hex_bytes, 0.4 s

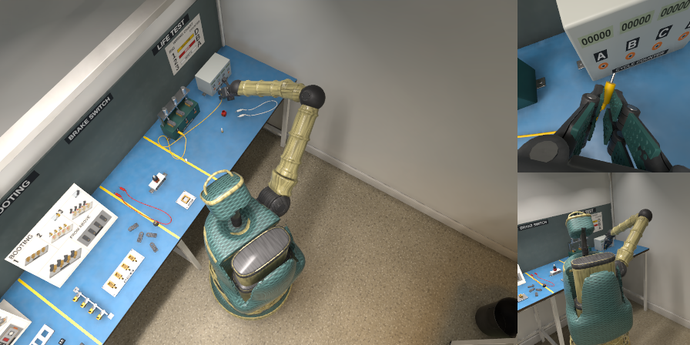R -240 1782 1357, -46 79 41, 87 30 40, 11. Base. Camera 1847, -1 90 43, 100 1 0

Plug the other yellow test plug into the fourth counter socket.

9309D383A6F6608546FFF800800800
